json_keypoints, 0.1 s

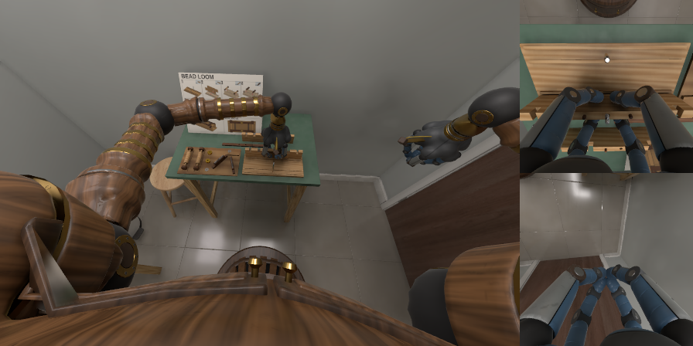R 556 -510 218, 27 -15 -95, 72 -62 31, 5, tips 0 -13 178, 11 0 179, 0 12 178, -12 0 178. L 645 3 51, 1 2 -100, -75 67 1, 24, tips 0 23 177, 22 1 177, 0 -21 177, -21 0 177. Base. Camera 104 5 733, 52 7 -85, 12 -99 0
{"right": {"points": [523.8, -491.4, 331.6, 547.5, -502.1, 213.8, 565.3, -517.5, 221.4], "thumb": [0.0, -12.7, 178.4], "index": [11.4, -0.2, 178.5], "middle": [-0.2, 11.7, 178.4], "ring": [-11.9, -0.3, 178.1]}, "left": {"points": [643.9, 0.7, 170.7, 628.5, 17.4, 50.9, 661.0, -11.8, 50.6], "thumb": [0.0, 22.6, 177.0], "index": [21.5, 0.9, 177.4], "middle": [-0.4, -20.7, 176.8], "ring": [-20.6, 0.0, 176.7]}, "base": [0.0, 0.0, 0.000]}

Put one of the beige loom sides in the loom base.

{"right": {"points": [523.8, -491.4, 331.6, 549.2, -503.6, 214.5, 563.5, -516.1, 220.7], "thumb": [0.0, -10.5, 177.4], "index": [7.4, -0.2, 176.5], "middle": [-0.2, 7.6, 176.4], "ring": [-8.8, -0.2, 176.1]}, "left": {"points": [643.6, 0.7, 165.0, 633.9, 12.3, 45.1, 655.2, -6.8, 44.9], "thumb": [0.0, 18.1, 174.7], "index": [12.5, -6.1, 172.3], "middle": [6.6, -14.7, 173.8], "ring": [-14.7, 6.0, 173.7]}, "base": [0.1, 0.0, 0.000]}
